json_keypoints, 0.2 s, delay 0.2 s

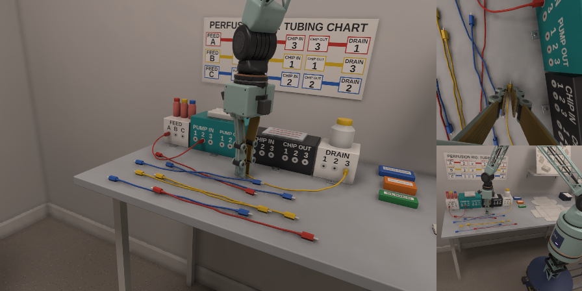R 623 -456 23, 0 0 -100, -30 -95 0, 11. Base. Camera 358 259 343, 42 -85 -32, -89 -46 6
{"arm": {"points": [623.6, -455.3, 143.0, 628.0, -440.6, 23.0, 618.7, -470.4, 23.1]}, "base": [0.0, 0.0, 0.000]}

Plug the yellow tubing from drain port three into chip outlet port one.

{"arm": {"points": [605.1, -466.8, 187.2, 611.1, -458.6, 67.2, 598.8, -474.4, 67.2]}}
